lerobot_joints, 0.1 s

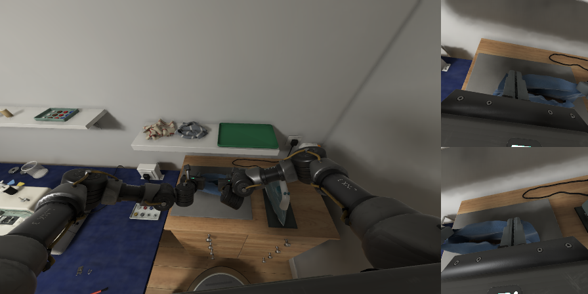R joints 65 15 -111 97 -37 -83 -30, 563 -89 985, 83 -6 -56, -8 -100 0, 2. L joints 62 22 -116 97 17 -63 -90, 590 71 986, 81 -18 -56, -22 -98 -1, 2. Torso joints 947. Base. Head -5 45. Camera 131 -7 1645, 70 -6 -71, -9 -100 0
{"right_j1.pos": 64.8, "right_j2.pos": 14.5, "right_j3.pos": -111.2, "right_j4.pos": 97.4, "right_j5.pos": -37.3, "right_j6.pos": -82.6, "right_j7.pos": -30.1, "right_grip.pos": 2, "left_j1.pos": 62.1, "left_j2.pos": 22.0, "left_j3.pos": -116.0, "left_j4.pos": 96.5, "left_j5.pos": 17.1, "left_j6.pos": -63.2, "left_j7.pos": -89.7, "left_grip.pos": 2, "t1.pos": 947.2, "forward.pos": 0.0, "left.pos": 0.0, "turn_left.pos": 0.0, "pan.pos": -5.0, "tilt.pos": 45.1}

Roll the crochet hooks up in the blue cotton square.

{"right_j1.pos": 63.3, "right_j2.pos": 14.7, "right_j3.pos": -110.6, "right_j4.pos": 99.1, "right_j5.pos": -37.7, "right_j6.pos": -85.5, "right_j7.pos": -30.2, "right_grip.pos": 3, "left_j1.pos": 63.0, "left_j2.pos": 21.6, "left_j3.pos": -120.0, "left_j4.pos": 98.3, "left_j5.pos": 22.3, "left_j6.pos": -65.1, "left_j7.pos": -91.2, "left_grip.pos": 3, "t1.pos": 947.2, "forward.pos": 0.0, "left.pos": 0.0, "turn_left.pos": 0.0, "pan.pos": -5.0, "tilt.pos": 45.1}
